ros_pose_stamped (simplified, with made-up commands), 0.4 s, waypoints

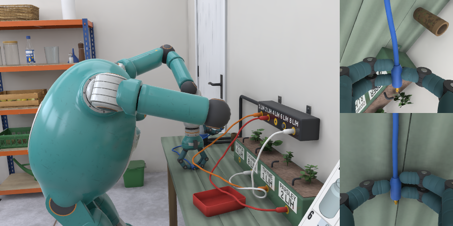R 370 21 -1, 0 0 -100, 99 12 0, 11, tips 0 -16 129, 12 12 130, -12 13 130. L 521 124 123, 57 -16 -81, 76 49 44, 7, tips 0 13 128, 12 -11 129, -12 -11 129. Base. Camera 114 -1209 497, 13 97 -20, 99 -14 -3
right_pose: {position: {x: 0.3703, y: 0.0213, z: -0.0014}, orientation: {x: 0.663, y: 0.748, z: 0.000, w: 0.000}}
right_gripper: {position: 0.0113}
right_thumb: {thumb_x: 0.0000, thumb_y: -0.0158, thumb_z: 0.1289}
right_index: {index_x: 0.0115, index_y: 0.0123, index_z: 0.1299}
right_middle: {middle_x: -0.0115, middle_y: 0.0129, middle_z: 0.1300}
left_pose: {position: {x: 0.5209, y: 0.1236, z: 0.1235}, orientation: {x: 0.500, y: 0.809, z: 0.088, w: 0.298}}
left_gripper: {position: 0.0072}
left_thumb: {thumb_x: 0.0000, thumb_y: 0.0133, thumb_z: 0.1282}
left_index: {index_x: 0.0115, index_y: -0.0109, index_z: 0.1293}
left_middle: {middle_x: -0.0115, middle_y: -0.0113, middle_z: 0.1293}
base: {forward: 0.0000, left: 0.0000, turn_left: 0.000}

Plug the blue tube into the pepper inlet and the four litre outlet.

right_pose: {position: {x: 0.3699, y: 0.0202, z: -0.0046}, orientation: {x: 0.664, y: 0.748, z: -0.001, w: 0.001}}
right_gripper: {position: 0.0000}
right_thumb: {thumb_x: 0.0000, thumb_y: -0.0042, thumb_z: 0.1219}
right_index: {index_x: 0.0115, index_y: 0.0024, index_z: 0.1251}
right_middle: {middle_x: -0.0115, middle_y: 0.0028, middle_z: 0.1249}
left_pose: {position: {x: 0.5211, y: 0.1236, z: 0.1237}, orientation: {x: 0.500, y: 0.809, z: 0.088, w: 0.298}}
left_gripper: {position: 0.0000}
left_thumb: {thumb_x: 0.0000, thumb_y: 0.0003, thumb_z: 0.1199}
left_index: {index_x: 0.0115, index_y: -0.0001, index_z: 0.1239}
left_middle: {middle_x: -0.0115, middle_y: 0.0004, middle_z: 0.1233}
base: {forward: 0.0004, left: -0.0001, turn_left: 0.000}
